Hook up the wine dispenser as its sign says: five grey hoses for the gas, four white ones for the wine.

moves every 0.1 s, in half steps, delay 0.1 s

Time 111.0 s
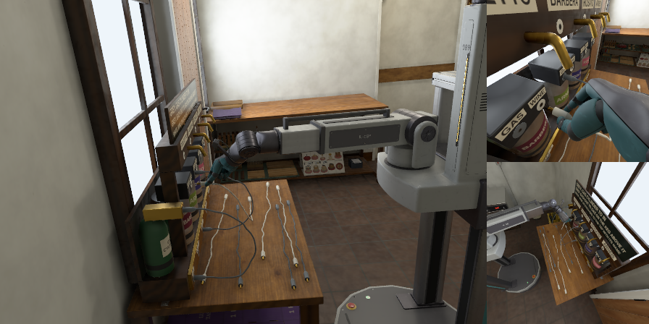C520 R458626545440578483484509598000t519537621i516563622m507532570r492529564l483531556e520587532

hold
R496498501500502497500
R487496501499504493500
R482496500499504490500
R482496500499504490500
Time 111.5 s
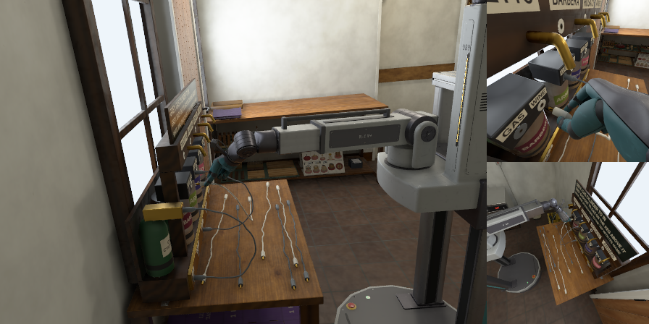C520 R456626545441579484486509599000t519538622i516564622m507532570r492529564l483531556e517586532

R484496500501502492500
hold
hold
hold
hold
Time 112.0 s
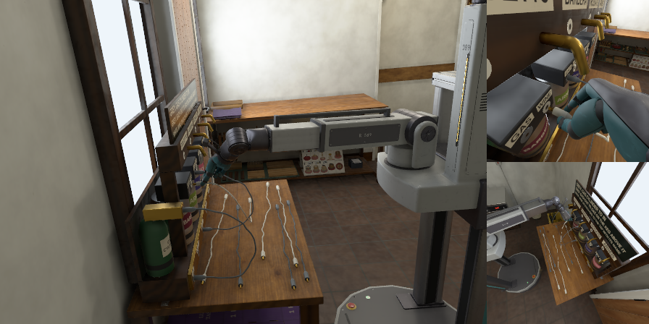C520 R454625545446583485488510599000t519538622i516564622m507532570r492529564l483531556e512584531

hold
R498498501
R497498500
R494498500
R493500501
R491500502
